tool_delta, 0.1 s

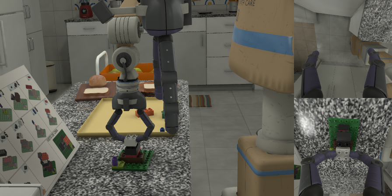R -60 409 1053, 0 100 0, 99 0 -16, 26, tips 0 -22 129, 0 20 130. L 18 150 520, 0 100 0, -6 0 100, 126, tips 0 75 146, 0 -74 147. Base. Camera 473, -1 26 97, 100 4 0

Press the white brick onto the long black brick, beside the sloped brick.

R500500503500500500485t500513493i500479489 L500500500500500500500
